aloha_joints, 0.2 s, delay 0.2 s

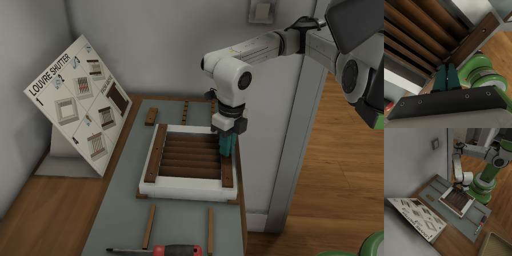R joints 94 85 -99 131 -100 86 83, 585 -149 72, 0 0 -100, -71 -71 0, 8. Torso joints 363. Base. Camera 706 558 617, -3 -83 -56, -100 2 2
[1.639, 1.478, -1.735, 2.283, -1.748, 1.508, 1.442, 0.08, 0.363, 0.000, 0.000, 0.000]

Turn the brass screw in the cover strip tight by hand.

[1.639, 1.480, -1.737, 2.282, -1.748, 1.505, 1.420, 0.24, 0.363, 0.000, 0.000, 0.000]
